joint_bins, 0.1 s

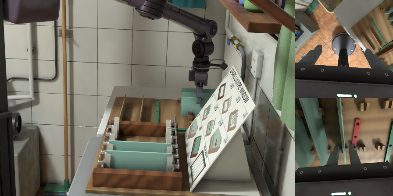R joints 68 39 -88 40 -69 -1 135, 569 -412 84, 0 1 -100, -71 -71 0, 24. L joints 135 12 -115 89 -78 44 162, 482 36 479, 0 0 -100, 0 -100 0, 110. Torso joints 916. Base. Camera -783 -1547 669, 65 69 -32, 73 -68 4

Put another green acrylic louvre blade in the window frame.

128 128 128 128 128 128 128 0 128 128 128 128 128 128 128 255 128 128 128 128
